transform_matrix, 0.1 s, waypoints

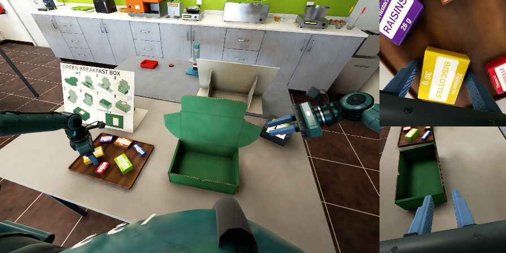R 535 -183 217, 4 80 -60, 100 -1 5, 30. L 416 518 17, 1 0 -100, -73 -68 -1, 77. Base. Head 12 45. Camera 109 17 602, 69 15 -71, 21 -98 0
right matrix: -0.033 0.999 0.037 0.535 0.602 -0.009 0.798 -0.183 0.797 0.049 -0.601 0.217; gripper: 0.030
left matrix: 0.685 -0.729 0.008 0.416 -0.729 -0.685 0.000 0.518 0.005 -0.006 -1.000 0.017; gripper: 0.077
base: 0.000 0.000 0.000
head: 0.211 0.786

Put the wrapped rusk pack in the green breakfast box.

right matrix: -0.029 0.999 0.038 0.535 0.602 -0.013 0.799 -0.184 0.798 0.046 -0.601 0.216
left matrix: 0.685 -0.728 0.009 0.416 -0.728 -0.685 0.001 0.518 0.005 -0.007 -1.000 0.018; gripper: 0.072
base: 0.000 0.000 0.001
head: 0.208 0.784
